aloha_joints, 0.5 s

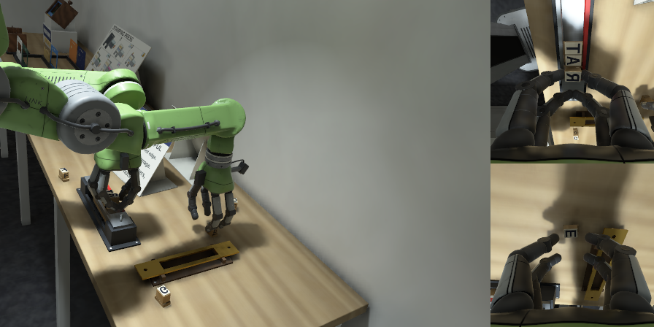R joints 3 -14 69 34 145 109 -123, 505 -218 52, 0 0 -100, -7 -100 0, 38, tips 18 -27 147, 18 27 147, -18 26 146, -18 -27 146. L joints -48 -24 69 53 138 122 -6, 337 -88 80, 0 0 -100, 98 -22 -1, 19, tips 18 18 146, 18 -17 146, -18 -4 146, -18 7 146. Torso joints 785. Base. Camera -80 -794 600, 69 59 -43, 70 -69 18
[-0.840, -0.414, 1.200, 0.928, 2.410, 2.128, -0.111, 0.15, 0.018, 0.018, 0.146, 0.018, -0.017, 0.146, -0.018, -0.004, 0.146, -0.018, 0.007, 0.146, 0.045, -0.237, 1.206, 0.596, 2.527, 1.900, -2.154, 0.30, 0.018, -0.027, 0.147, 0.018, 0.027, 0.147, -0.018, 0.026, 0.146, -0.018, -0.027, 0.146, 0.785, 0.000, 0.000, 0.000]

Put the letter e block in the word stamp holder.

[-0.833, -0.405, 1.164, 0.933, 2.428, 2.096, -0.066, 0.03, 0.018, 0.009, 0.143, 0.018, -0.004, 0.141, -0.018, 0.010, 0.139, -0.018, -0.007, 0.140, 0.046, -0.198, 1.118, 0.586, 2.569, 1.819, -2.110, 0.27, 0.018, -0.025, 0.147, 0.018, 0.025, 0.147, -0.018, 0.025, 0.147, -0.018, -0.025, 0.146, 0.786, 0.000, 0.000, 0.000]
